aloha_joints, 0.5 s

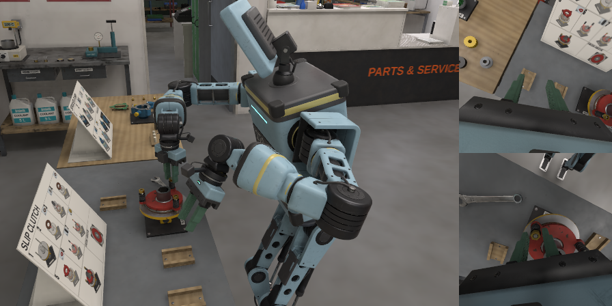R joints 101 24 -90 105 -93 90 -136, 423 -63 143, 0 0 -100, -59 80 0, 27. L joints 109 78 -83 133 -109 86 66, 427 360 254, 51 11 -86, 20 -98 0, 45. Torso joints 489. Base. Camera 536 1187 855, -23 -87 -44, -97 24 2
[1.904, 1.360, -1.441, 2.315, -1.910, 1.496, 1.156, 0.41, 1.769, 0.420, -1.571, 1.825, -1.620, 1.565, -2.373, 0.25, 0.489, 0.000, 0.000, 0.000]

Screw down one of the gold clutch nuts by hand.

[1.905, 1.360, -1.441, 2.315, -1.910, 1.496, 1.156, 0.41, 1.769, 0.421, -1.572, 1.826, -1.622, 1.564, -2.471, 0.12, 0.489, 0.000, 0.000, 0.000]
